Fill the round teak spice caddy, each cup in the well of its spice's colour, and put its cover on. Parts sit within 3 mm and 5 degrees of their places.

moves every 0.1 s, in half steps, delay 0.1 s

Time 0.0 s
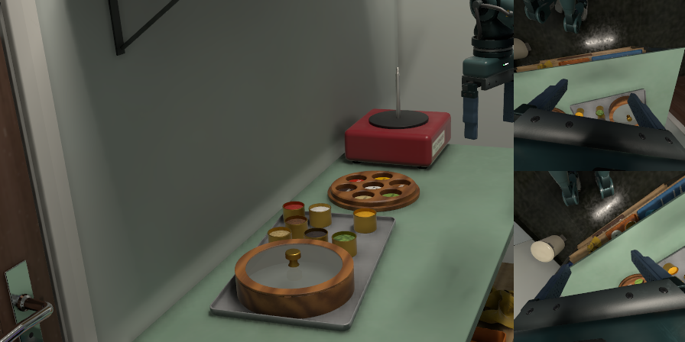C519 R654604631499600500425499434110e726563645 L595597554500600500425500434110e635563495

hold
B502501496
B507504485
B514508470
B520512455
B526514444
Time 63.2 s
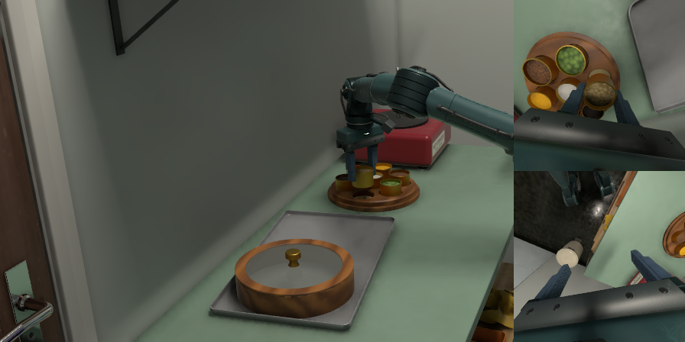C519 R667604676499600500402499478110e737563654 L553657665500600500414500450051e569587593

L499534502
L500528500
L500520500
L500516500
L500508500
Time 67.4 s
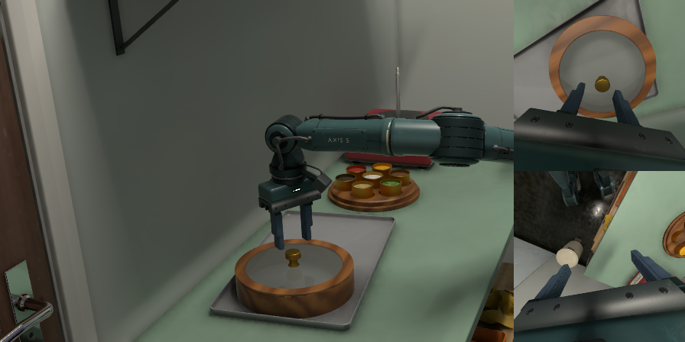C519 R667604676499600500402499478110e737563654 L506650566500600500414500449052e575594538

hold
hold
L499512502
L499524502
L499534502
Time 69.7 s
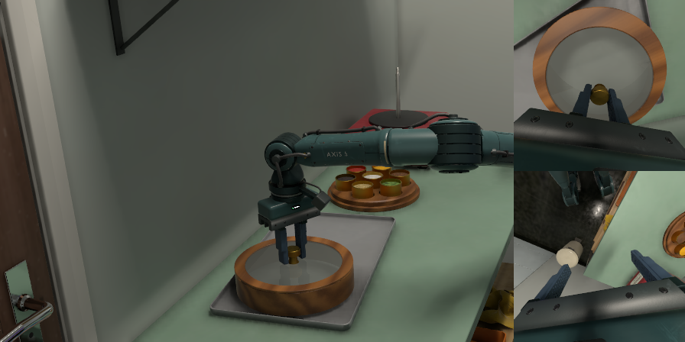C519 R666604676499600500402499478110e737563654 L505658566500600500414500449029e575596538

L520434544
L531438564
L541454581
L544470590
L546486594
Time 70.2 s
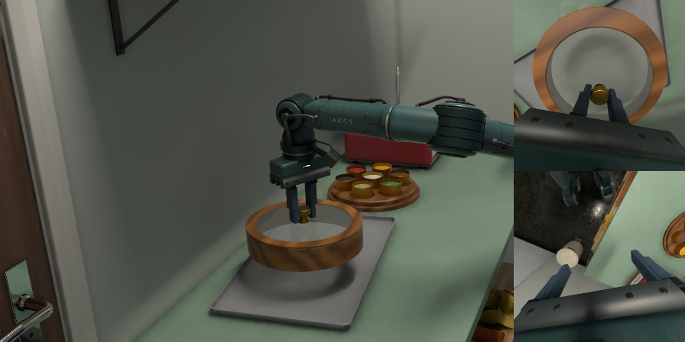C519 R667604676499600500402499478110e737563654 L512644579500600500414499449029e576590540

L547496597
L547498597e485498531
L546498594
L548498595
L548498595
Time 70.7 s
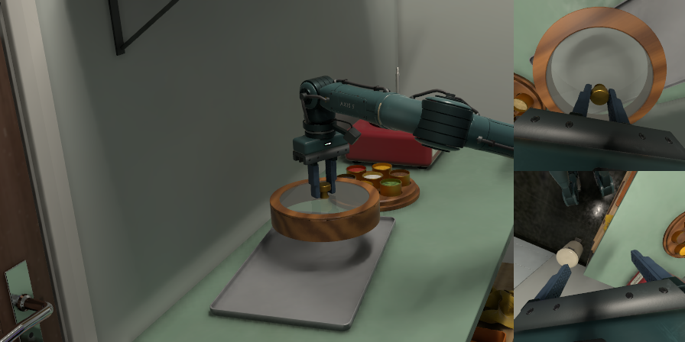C519 R667604676499600500402499478110e737563654 L526642608500600499414499449029e572590547

L548500595
L544498593e478516555
L544496593e483502562
L543496592e494480567
L544496593e505462572
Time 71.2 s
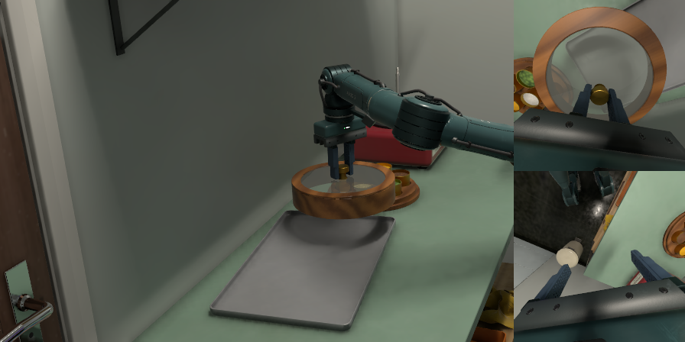C519 R667604676499600500402500478110e737563654 L537642631500600499414499449029e566593562

L547496597e512454580
L547496600e517456586
L547498600e522462589
L548502598e527470590
L547504597e531478591
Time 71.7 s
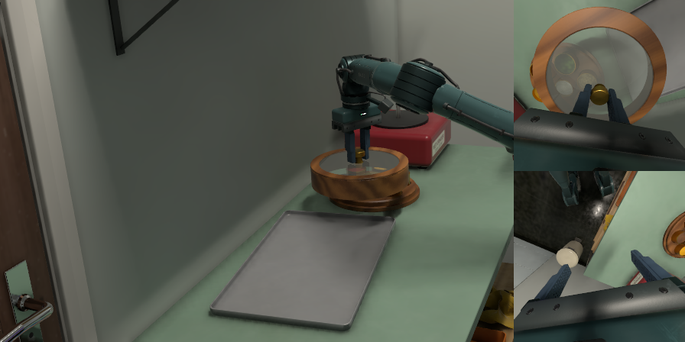C519 R667604677499600500402499478110e737563654 L551643659500600499414499449029e570582584

L544506590503502500500
L538506578
L527502556
L516500536
L507498517
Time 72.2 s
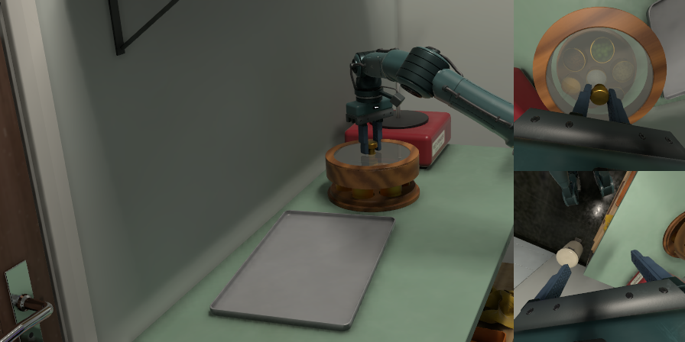C519 R667604677499600500402499478110e737563654 L560645678500600500414500449029e577580605

hold
hold
hold
hold
L500510500
L500522500499500502500
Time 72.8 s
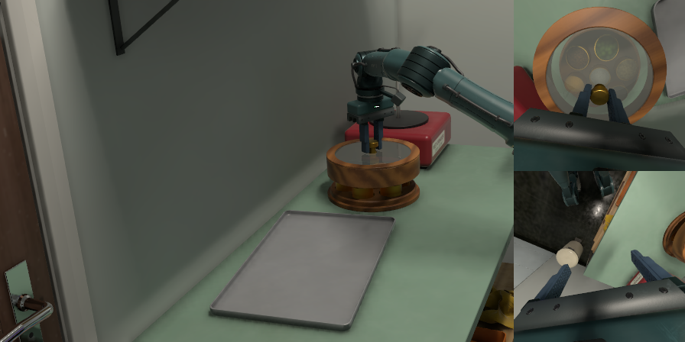C519 R667604676499600500402499478110e737563654 L561645679500600500414500449029e578580607

L499534502
L499536502
L500532500
L500526500
L500520500
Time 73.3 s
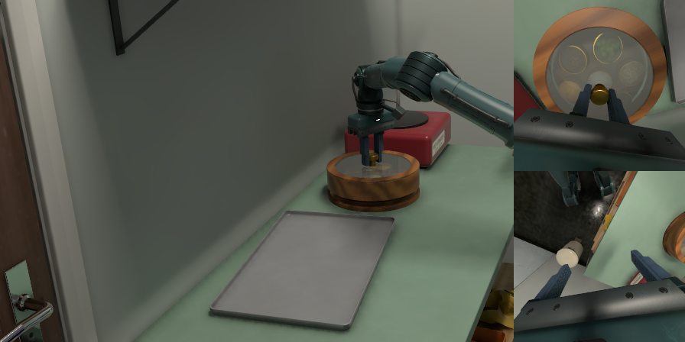C519 R667604676499600500402499478110e737563654 L561654680499600500414499449029e577583608

L500516500
L500510500
L500506500500500500521
L500502500
hold
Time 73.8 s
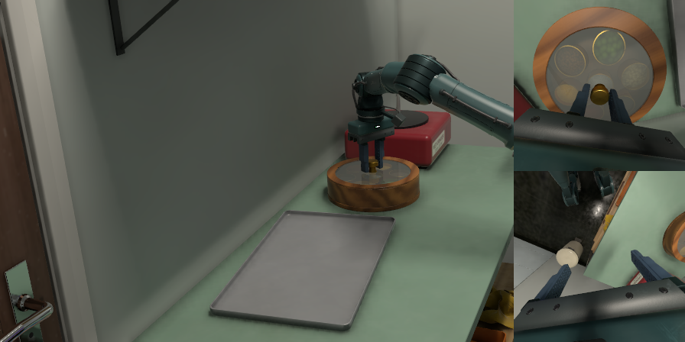C519 R667604676499600500402499478110e737563654 L561658680499600500414499449039e576584609

hold
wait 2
L500492500500500500504
L503482500500500500517
L513462499
L527448497501500498519
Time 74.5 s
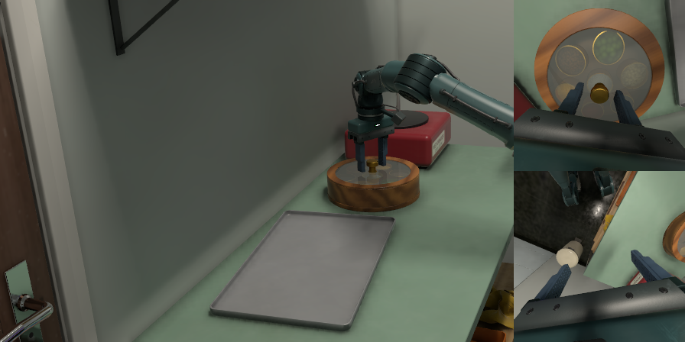C519 R667604676499600500402499478110e737563654 L561657680499600500414499449056e576584608

L552440493e505476479
L573442491500500500517e508474479
L580442491e507478483
L583442490498500499518e506480487
L583442490e511478491
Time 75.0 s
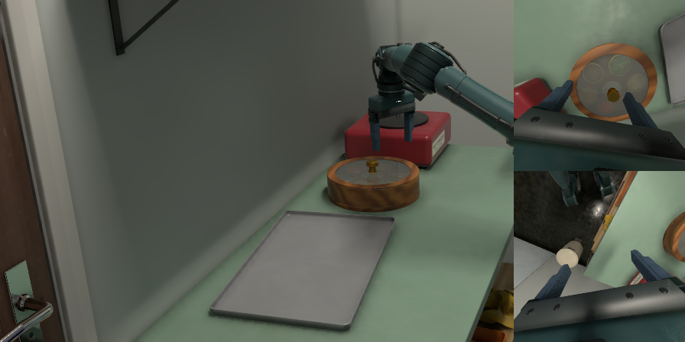C519 R667604676499600500402499478110e737564654 L576641678499600501414500449093e578577603

L580444491500500500509e511484495
L559458493e507490500
L535476495
L517490500
hold
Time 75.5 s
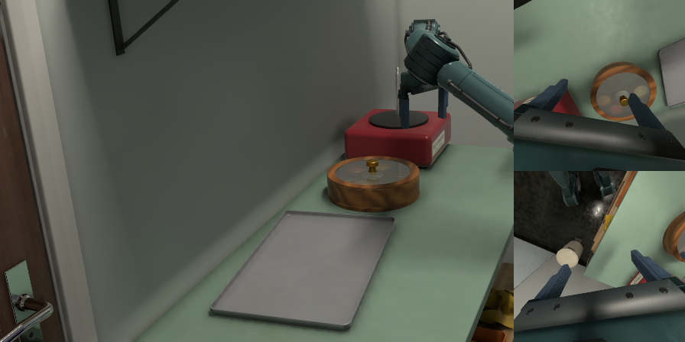C519 R667604676499600500402499478110e737563654 L593629676499600501414500449110e580573602

L500500500
hold
hold
hold
hold
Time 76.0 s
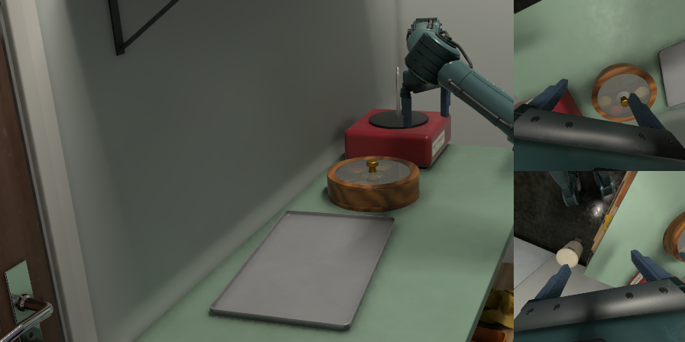C519 R667604676499600500402499478110e737563654 L594628676500600500414500449110e581573602

hold
hold
hold
hold
hold
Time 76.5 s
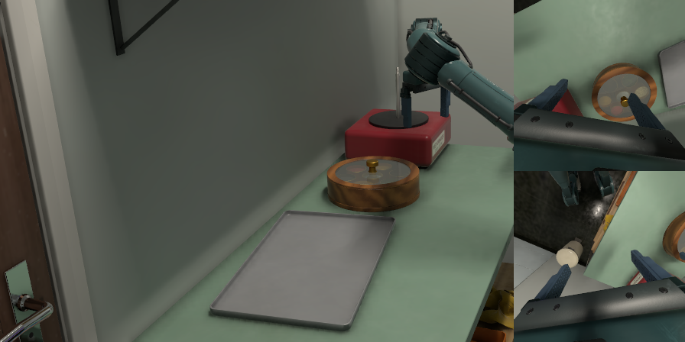C519 R667604676499600500402499478110e737563654 L594628676500600500414500449110e581573602

done
